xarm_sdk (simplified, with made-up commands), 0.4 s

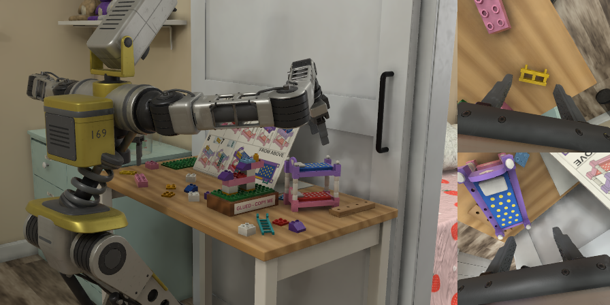R 498 -360 204, 44 0 -90, 51 83 25, 65. L 317 312 45, 0 0 -100, -50 87 0, 72. Base. Camera -848 -1238 498, 72 66 -21, 68 -74 1
right.set_servo_cartesian([497.8, -359.9, 203.8, 164.8, 21.1, 142.9])
right.set_gripper_position(501)
left.set_servo_cartesian([316.9, 312.3, 44.7, -179.8, -0.1, -150.3])
left.set_gripper_position(556)
base.move(0.0, 0.0, 0.0)

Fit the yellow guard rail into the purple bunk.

right.set_servo_cartesian([497.8, -359.9, 203.7, 164.8, 21.1, 142.9])
left.set_servo_cartesian([316.9, 312.4, 32.7, -179.8, -0.1, -150.3])
